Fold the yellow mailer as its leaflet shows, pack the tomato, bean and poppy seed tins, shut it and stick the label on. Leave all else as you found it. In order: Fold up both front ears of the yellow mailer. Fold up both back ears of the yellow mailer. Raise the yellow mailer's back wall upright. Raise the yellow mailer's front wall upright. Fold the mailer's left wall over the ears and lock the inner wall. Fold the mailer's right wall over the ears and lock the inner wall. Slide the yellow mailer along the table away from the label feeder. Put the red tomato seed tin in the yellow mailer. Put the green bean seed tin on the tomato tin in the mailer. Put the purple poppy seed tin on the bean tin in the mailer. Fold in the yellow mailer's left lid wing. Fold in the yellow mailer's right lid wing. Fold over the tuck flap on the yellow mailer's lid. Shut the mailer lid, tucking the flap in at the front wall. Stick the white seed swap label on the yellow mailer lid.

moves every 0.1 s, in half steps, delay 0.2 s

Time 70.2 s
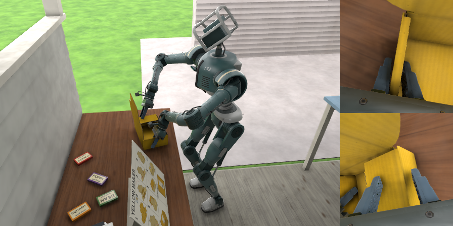C534 R453749600464577448469543585050e483684698 L472761546456586473469514594017e531680504

hold
hold
R498510501515500504500
R499520498527500508500
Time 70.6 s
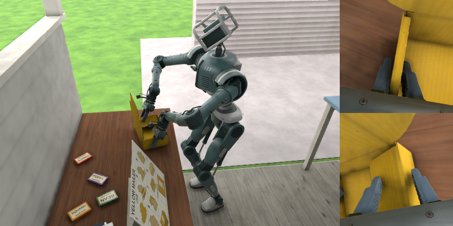C534 R453751599460581457468531589050e481684694 L472761546456586473469514594017e531680504

R499526498531500511500
R499532498531500511500
R500538500528500510500e488508446
R498538501523500508490e491506454
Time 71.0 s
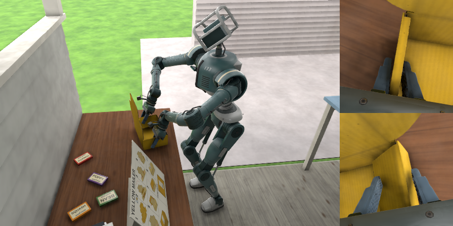C534 R453755599455585471466514593050e479685685 L472761546456586473469514594017e531680504

R493526514520502507500
R491512524518500505500
R492502521511500504500
R496500511505500502500
